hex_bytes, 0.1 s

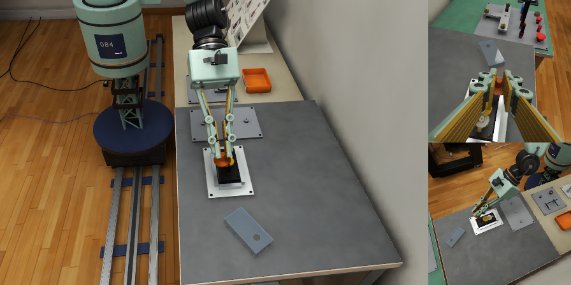R 30 558 531, 13 65 -75, -99 0 -17, 13. Base. Camera 684, 1 71 70, 100 -2 0

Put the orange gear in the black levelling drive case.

8077C581E800800800FF5800800800
